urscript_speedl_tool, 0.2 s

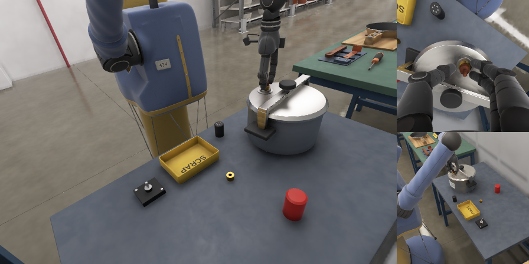R 212 351 757, 0 100 0, 43 0 90, 30, tips 0 -27 177, 15 26 179, -15 26 178. Base. Camera 1322, -6 59 80, 99 10 0

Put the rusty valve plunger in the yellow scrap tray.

speedl(in_tool([0.000, 0.000, 0.000, 0.00, 0.00, 0.00]), a=5)
rq_move(204)
set_thumb([0.000, 0.000, 0.000])
set_index([0.000, 0.000, 0.000])
set_middle([0.000, 0.000, 0.000])
set_base([0.000, 0.000, 0.00])
